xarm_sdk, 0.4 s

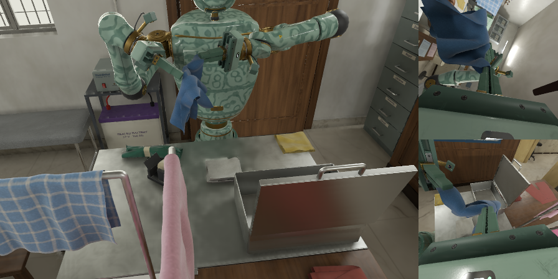R 595 -120 454, 30 80 -52, 94 -14 32, 2. L 521 -51 471, 49 -87 3, 20 15 97, 2. Base. Camera 1332 -43 769, -81 0 -59, 2 100 -3
right.set_servo_cartesian([594.6, -119.7, 454.1, 148.2, -52.2, 107.5])
right.set_gripper_position(13)
left.set_servo_cartesian([521.2, -51.4, 470.7, 88.3, 14.5, 29.1])
left.set_gripper_position(15)
base.move(0.0, 0.0, 0.0)

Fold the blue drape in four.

right.set_servo_cartesian([592.7, -122.7, 449.6, 150.2, -53.7, 104.7])
right.set_gripper_position(22)
left.set_servo_cartesian([524.8, -51.6, 477.2, 92.3, 22.7, 31.5])
left.set_gripper_position(23)
base.move(0.0, -0.1, 0.0)
